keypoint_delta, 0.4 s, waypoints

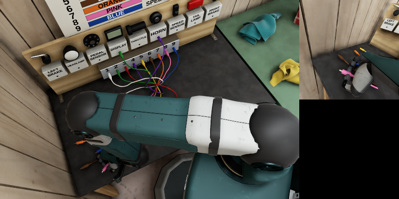R -223 967 166, -27 91 -32, -76 0 65, 1, tips 18 34 106, 21 55 108, 7 45 63. Base. Camera 990, -4 90 44, 100 4 0

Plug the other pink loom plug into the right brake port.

R540452542488498504499499502t500505496i500491494m500500500 B500500500
